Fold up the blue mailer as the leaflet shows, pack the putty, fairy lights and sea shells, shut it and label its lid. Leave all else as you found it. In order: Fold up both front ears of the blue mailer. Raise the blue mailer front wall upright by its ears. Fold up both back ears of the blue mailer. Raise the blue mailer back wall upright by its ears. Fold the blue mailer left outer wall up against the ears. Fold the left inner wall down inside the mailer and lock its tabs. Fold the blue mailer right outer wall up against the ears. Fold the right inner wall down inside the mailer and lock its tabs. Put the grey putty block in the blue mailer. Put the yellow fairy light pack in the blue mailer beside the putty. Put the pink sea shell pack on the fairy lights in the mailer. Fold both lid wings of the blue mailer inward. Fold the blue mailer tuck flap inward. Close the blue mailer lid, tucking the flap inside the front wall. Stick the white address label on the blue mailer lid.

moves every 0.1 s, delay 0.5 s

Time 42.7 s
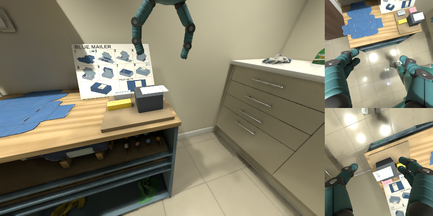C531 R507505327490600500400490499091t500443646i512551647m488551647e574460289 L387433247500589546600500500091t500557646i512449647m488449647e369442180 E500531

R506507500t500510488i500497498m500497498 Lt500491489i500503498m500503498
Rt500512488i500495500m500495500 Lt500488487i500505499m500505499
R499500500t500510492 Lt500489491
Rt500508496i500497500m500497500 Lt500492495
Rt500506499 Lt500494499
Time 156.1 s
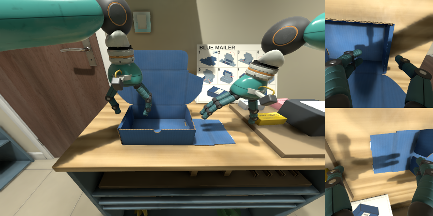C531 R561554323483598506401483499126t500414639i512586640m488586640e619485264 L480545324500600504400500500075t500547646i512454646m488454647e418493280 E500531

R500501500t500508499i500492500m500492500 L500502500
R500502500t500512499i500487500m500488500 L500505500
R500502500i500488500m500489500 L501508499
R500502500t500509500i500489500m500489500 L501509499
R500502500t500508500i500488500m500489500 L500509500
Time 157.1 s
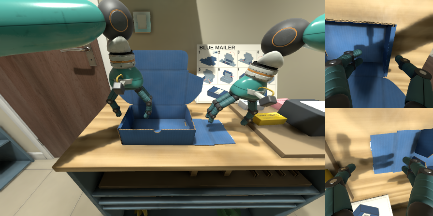C531 R561555323483598506401483499106t500437645i512560647m488561647e619485264 L480548324500600504400500500075t500547646i512454646m488454647e419494279 E500531

R500502500501500500500t500509498i500489488m500487486 L501508500
R500502500t500509494i500496493m500490489 L501508500
R500502500t500509491i500497497m500497494 L500508500
R500502500t500510488m500498498 L500509499
R500502500t500511492m500500499 L501509499
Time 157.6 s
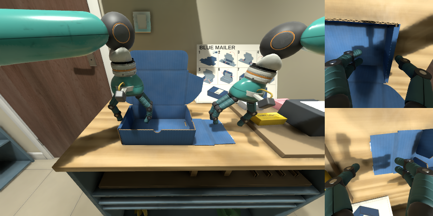C531 R561556323483598506401483499078t500447646i512541643m488543645e618486264 L480553324500600503400500500075t500547646i512454646m488454647e419496279 E500531

R500502500t500508499i500494498m500495498 L501508500
R500502500t500498501i500499500m500499500 L501507500
R500502500t500500496 L501505500
R500502500t500501495i500502501 L501504500
R500502500t500502498i500499500m500498500 L501504500
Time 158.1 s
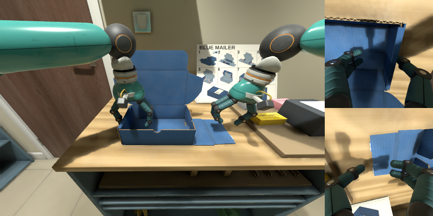C531 R561557323483598507401483499052t500462637i512530631m488531631e619487264 L480558324500600503400500500075t500547646i512454646m488454647e420498278 E500531

R500502500t500506499i500494498m500494498 L501504500
R500502500t500499500i500500501m500500499 L502503500
R500502500t500500499i500502501m500503501 L502503500
R500503500i500504501m500504501 L502504500
R500503501 L501505500500500500500
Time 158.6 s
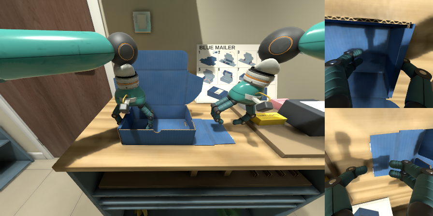C531 R561558323483598507401483499044t500468631i512529630m488529631e618487264 L481561324500600503400500500075t500547646i512454646m488454647e421500277 E500531

R500502501 L501507500
R499506500 L501507500i500496501
R498514500500500498500
R497518501 Li500494502
R497515502500500499500 Li500493502m500497500
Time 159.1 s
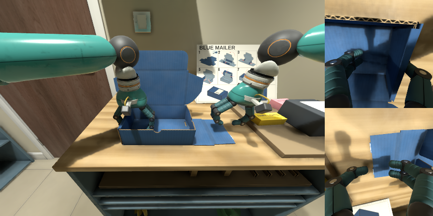C531 R561559323483598507401483499042t500469630i512528631m488529631e618488264 L482562324500600503400500500074t500547646i512457646m488455647e422501277 E500531

R498510501500500499500
R499505501 Li500492502
Li500491502m500499500
R499503500 Li500490502m500501500
Li500489501m500501500
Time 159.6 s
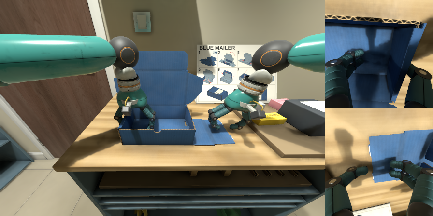C531 R560565324485599507401485499043t500469630i512529631m488529631e616491265 L482563324502600503400502501072t500547646i512458646m488456646e422501277 E500531

Rt500499502 Li500488501
R498502499 Li500488501
R496501499 Li500487501
R493502499t500500502 Li500487501
R490502499t500500502 Li500486501
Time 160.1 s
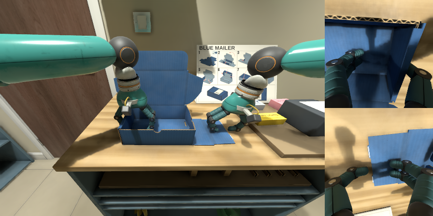C531 R559567324486599507401486499043t500470628i512529631m488529631e615492266 L482562324502600503400502500073t500547646i512458646m488454646e422501277 E500531

R488502500500501500500 Li500485501
R490500500
R491495500500500502500t500502502 Li500484501
R492490500499499505500t500505501
R492485500500499508500t500507499 Li500483500
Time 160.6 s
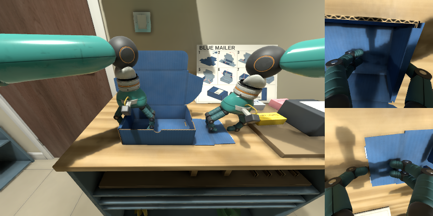C531 R558567323486599507401486499044t500469629i512529631m488529631e615492266 L482562324502600503400502501074t500547646i512458646m488454646e422501277 E500531

R490481500500499511500t500510497 Li500483500
R487480500500499516500t500512496e511495492
R487482500500498520500t500513495
R489486500500498523500t500514495 Li500491500
R491490500500498524500t500513496 Lt500493500i500502500m500503500
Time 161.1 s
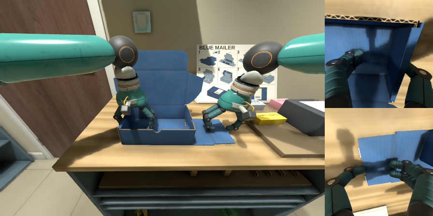C531 R555564323484599507401484500050t500462633i512529631m488529631e614491267 L482562324502600503400502501074t500547646i512457647m488454646e421501277 E500531

R491494500500498523500t500511497 Lt500490500i500507500m500506500
R489499500500499519500t500506500 Lt500486499i500510500m500509500
R484505499500500513500t500502502
R479506499t500497504 Lt500487500m500506500
R476500499500500499500t500493507 Lt500488500i500509501m500503500
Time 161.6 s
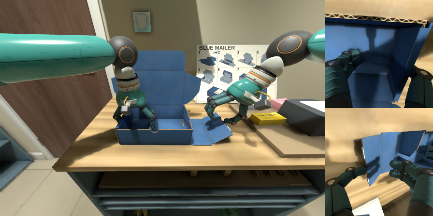C531 R551554323455589506411455497043t500469628i512529631m488529631e620490261 L482562324502600503400502500081t500549645i512449647m488454646e421501277 E500531

R475490499t500490508 Lt500489500i500508501
R475474501500499506500t500491505 Lt500490500i500507501m500501500
R473472500500499513500t500492503 Lt500491500i500506501
R469476500500499515500t500494502e493507503
R467482501500499514500 Lt500492500m500500501
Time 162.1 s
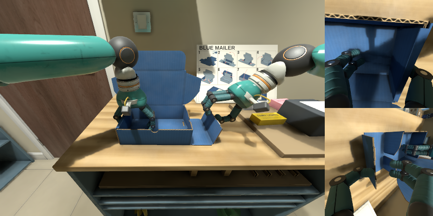C531 R544553323436577506423436496032t500480624i512529631m488529631e621497257 L482563324502600503400502500077t500549645i512450646m488459646e422501277 E500531

R467489501500499514500 Li500505501
R474495500500499511500t500501500 Lm500499500
R487499500 Lt500493500
Rt500501499
hold
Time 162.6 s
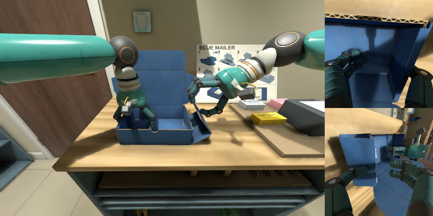C531 R529541323425566505434425495045t500467631i512529631m488529631e617498260 L482562324502600503400502500077t500549645i512450646m488460646e422501277 E500531

Rt500500499
hold
R502502500t500503500i500497500m500497500
R511499500t500503499i500498499m500498499
R522496500t500506498i500495498m500495498
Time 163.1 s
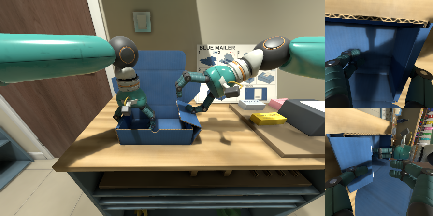C531 R520537323418556504443418494044t500469630i512529631m488529631e613503262 L482562324502600503400502500077t500549645i512450646m488459646e422501277 E500531

R531498501t500509497i500493498m500493498
R534504501t500507498
R532513501500500499500
R527520501t500494503i500503502m500503502e507501491
R522525501t500492504
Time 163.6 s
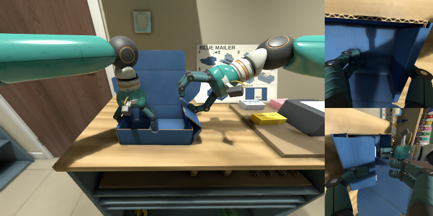C531 R523537323418557504443418494039t500472629i512528630m488527630e614502261 L482562324502600503400502500077t500549645i512450646m488459646e422501277 E500531

R517526501
R509517500t500498501
R503506500m500501500
Rt500501499
hold
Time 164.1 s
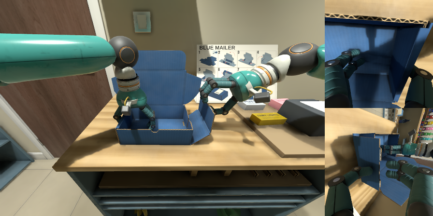C531 R539542323418557504443418494029t500477628i512523630m488523630e620502255 L482562324502600503400502500077t500549645i512450646m488459646e422501277 E500531

hold
hold
R500501501
R500501502
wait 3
R503503500t500493502i500509503m500508503
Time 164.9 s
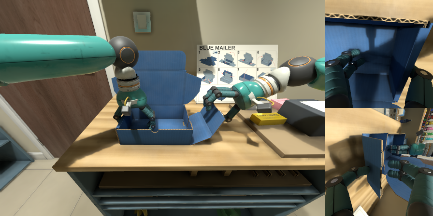C531 R542548323418557504443418494036t500473629i512525631m488526631e620505253 L482562324502600503400502500078t500549645i512450646m488459646e422501277 E500531

R506504500t500490508i500517514m500517514
R507505500t500480515i500519514m500519514
R507504500t500482513m500514510
R506505500i500510505m500509505
R506505500i500506502m500506502
R502505500499500500500
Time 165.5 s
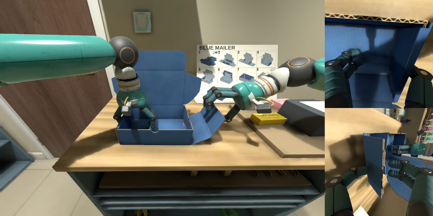C531 R543549323418557504443418494042t500470630i512529633m488529632e619505253 L482562324502600503400502500078t500549645i512450646m488459646e422501277 E500531

R500504500t500499499
R498504500t500499500
R498505500
R498505500
R497504500
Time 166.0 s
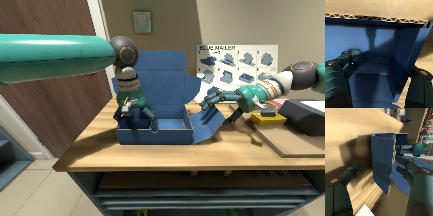C531 R546551323418557504443418494083t500450646i512550646m488550646e620505252 L482562324502600503400502500078t500549645i512450646m488459646e422501277 E500531

R491502500
R485500500
R482498501
R483496501500500501500
R488490500500500505500
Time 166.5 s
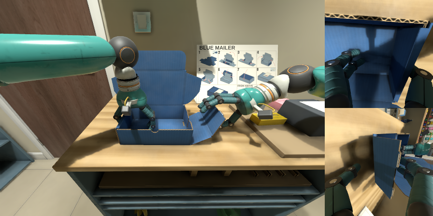C531 R545553323418557504443418495085t500449645i512550646m488550646e619507252 L482562324502600503400502500078t500549645i512450646m488459646e422501277 E500531

R493483500500499510500e500503498
R494481501500499514500
R491483501500499517500
R487487500500499519500
R485490501500499518500
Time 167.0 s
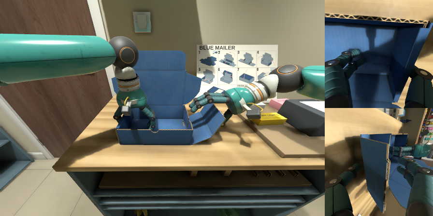C531 R537551323417556504444418495085t500449645i512550646m488550646e617508254 L482562324502600503400502500078t500549645i512450646m488459646e422501277 E500531

R490495501500499511500
hold
R499500500
Rt500503500
hold
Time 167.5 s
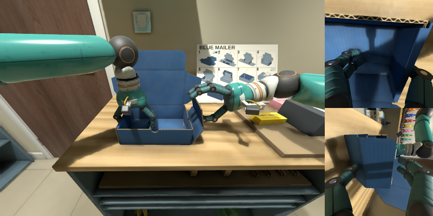C531 R531542323405530502470405494086t500447645i512550646m488550646e613514252 L482562324502600503400502500078t500549645i512450646m488459646e422501277 E500531

Rt500510499i500492498m500492498
R499503500t500513493i500488492m500487492
R498504501t500512493i500487490m500487490
R498504501t500508493i500487486m500487486
R498504501t500510491i500489490m500489490
R497505500t500512491i500489494m500489494
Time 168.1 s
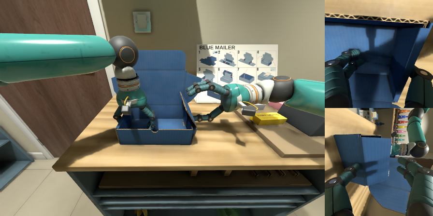C531 R529541323403524502476403494086t500447645i512550646m488550646e610517252 L482562324502600503400502500078t500549645i512450646m488459646e422501277 E500531

R497505500500500499500i500490498m500490498
R497504501t500506497i500495500m500495500
R496503501t500500503i500495500m500495500
R496503501500500499500t500495506i500499500m500499500
R497504501500500498500t500498504i500498499m500498499
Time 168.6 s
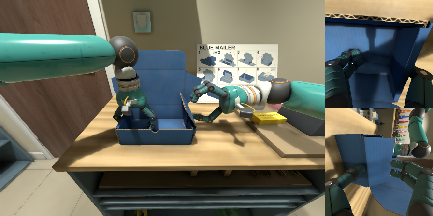C531 R528543323403524502476403493049t500463635i512530631m488530631e609517252 L482562324502600503400502500078t500549645i512450646m488459646e422501277 E500531

R498506501500500496500t500501499i500496499m500496499
R498507501500501494500t500501498i500495499
R498507501500501494500t500504495i500494499m500494499
R499507501500501494500t500504497i500492499m500492499
R499505501500500494500t500505497i500497499m500496499e504491504
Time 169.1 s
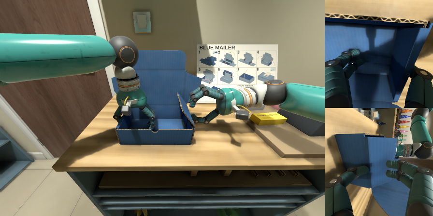C531 R527544323403526502474404493036t500469633i512522631m488522630e608518253 L482562324502600503400502500078t500549645i512450646m488459646e422501277 E500531

R499504501500500493500t500505498i500498499
R499504501500500492500t500504502i500506502m500506502
R500505500500501491500t500503502i500507503
R501505500500501491500i500507503
R500504500500500491500i500505502
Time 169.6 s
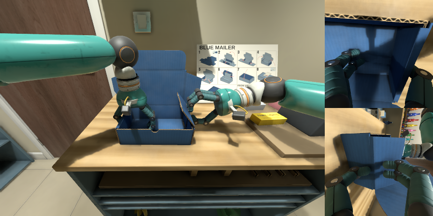C531 R526547323407536503464407494022t500475628i512514629m488515629e609516254 L482562324502600503400502500078t500549645i512450646m488459646e422501277 E500531

R500504501500500491500i500504502
R499505501501501488500
R498506501503502483500
R498506501505503479500i500500501
R497506501507503478500
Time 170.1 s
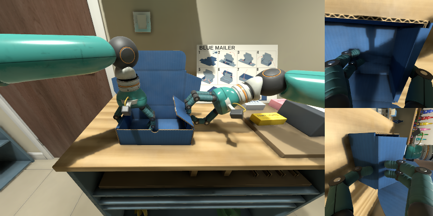C531 R526550323413550503450414494023t500480629i512520630m488519631e611511256 L482563324502600503400502500078t500549645i512450646m488459646e422501277 E500531

R497507501508503478500i500498501
R498508501510504480500i500497501
R499507502512505481500
R500507502513506481500i500495500
R499506502514506482500i500495499
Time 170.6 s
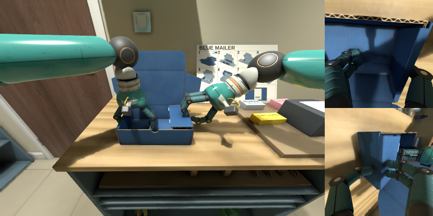C531 R526552324432573510427432492025t500480629i512523631m488520631e613502261 L482563324502600503400502500078t500549645i512450646m488459646e422501277 E500531

R499507503515506483500
R500507504516507484500i500495499
R500507504517508486500
R500507504518508488500i500496499
R500507504518508488500
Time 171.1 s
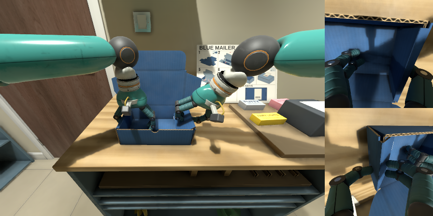C531 R525556325463587532407465488024t500480630i512522632m488520631e611495268 L482563324502600503400502500078t500549645i512450646m488459646e422501277 E500531

R500506504515507490500i500497498 Lt500493500m500501500
R501504503508504495500
Li500507501
Lt500493500
hold
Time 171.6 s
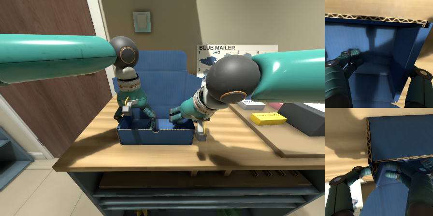C531 R525558327492579561400493495023t500480630i512520631m488520631e602501271 L482563324502600503400502500078t500548645i512449646m488458646e422501277 E500531

Ri500499500m500495500
R502503502500499500500
R503503503500498501500i500500501m500495500
R503503503500497502500m500495500
R503503502500497502500m500495500
R503503502500498502500m500499500
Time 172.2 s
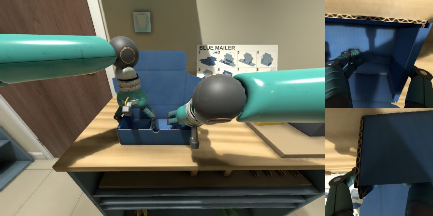C531 R525559328500572569400500500024t500479630i512520630m488520631e597505271 L482563324502600503400502500077t500548645i512449646m488458646e422501277 E500531

R504504502500498502500t500505497i500495497m500496497
R504504502500498501500t500511494i500490495m500491495
R504504502500498501500t500515492i500486493m500487493
R504503502500498502500t500513493
R503503502500499501500t500512494m500486493
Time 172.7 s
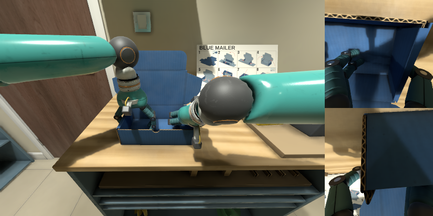C531 R526559328495571570400496496021t500480630i512521631m488514631e599505270 L482563324502600503400502500077t500548645i512449646m488458646e422501277 E500531

R502504502500502498500i500488495
R501505501500504496500t500511495m500486493
R500505501500505495500t500511495m500486493
R500505501500504496500
R501505501500502498500
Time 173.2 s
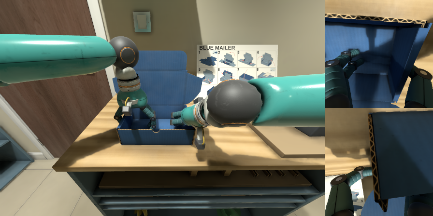C531 R527560328490570571400493493014t500485627i512518630m488514630e602504268 L482563324502600503400502500077t500548645i512448646m488458646e422501277 E500531

hold
hold
hold
R501504501499498501500
R501503501499497503500
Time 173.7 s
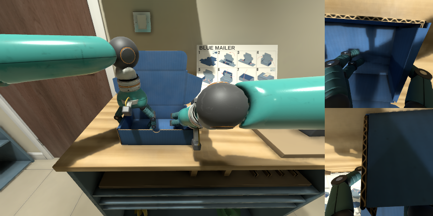C531 R527560329499569572400500499010t500485627i512514629m488511630e598506270 L483563324502600503400502500076t500547645i512449646m488459646e422501277 E500531

R501503501499496504500
R501502501499496504500t500513494i500491497m500485492
R501501501499496504500
R501501501500496503500
R501501501500499501500
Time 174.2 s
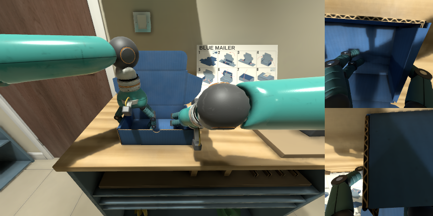C531 R527560329498569572400499498010t500485627i512514629m488511630e599506270 L483563324502600503400502500076t500547645i512449646m488459646e422501277 E500531

R501502501500502498500i500491495m500484490
R500503501500504497500
R500503501499504497500
R501504501499504496500
R501504501500504496500
